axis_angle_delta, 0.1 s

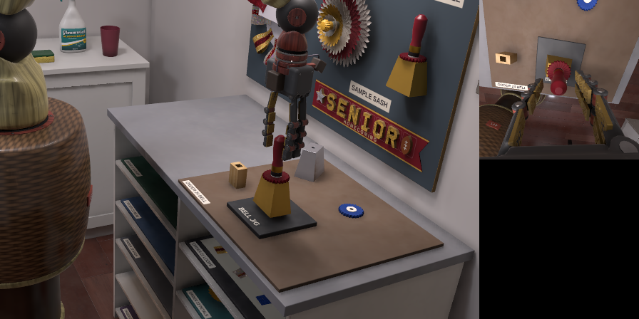R 616 -92 189, 0 -1 -100, 59 -81 0, 60. Base. Camera 401 -1279 714, 10 90 -43, 99 -7 9

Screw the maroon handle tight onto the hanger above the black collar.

position: 0.0 0.0 0.6
base: 0.0 0.0 0.0
